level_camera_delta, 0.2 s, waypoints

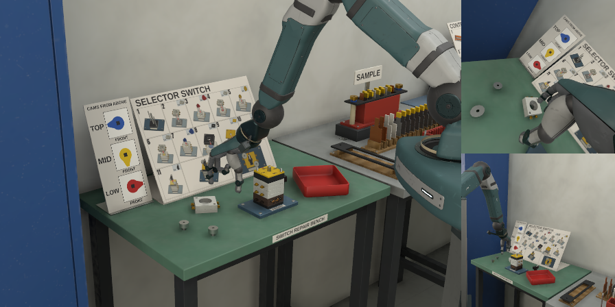R -13 658 1516, -1 100 0, -81 -1 58, 47, tips 15 4 124, 15 89 125, 6 43 74. Base. Camera 757, 0 36 93, 100 0 0

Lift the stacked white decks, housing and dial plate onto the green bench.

R544481529499511500499t500500500i500500500m500500500 B500500500
